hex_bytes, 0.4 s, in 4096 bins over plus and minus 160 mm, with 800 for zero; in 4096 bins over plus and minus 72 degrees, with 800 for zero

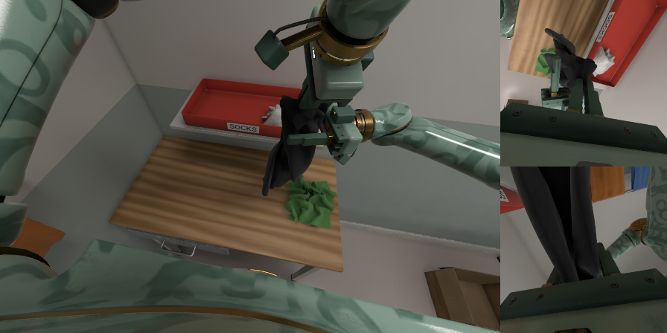R 85 276 290, -100 0 -8, 8 -1 -100, 43. L 98 203 292, -3 90 43, -5 -43 90, 5. Base. Head 11 54. Camera 1554, 0 81 58, 100 0 0

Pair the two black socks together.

8057F97C2800800800B2E800800800800800800EF6800800800800800
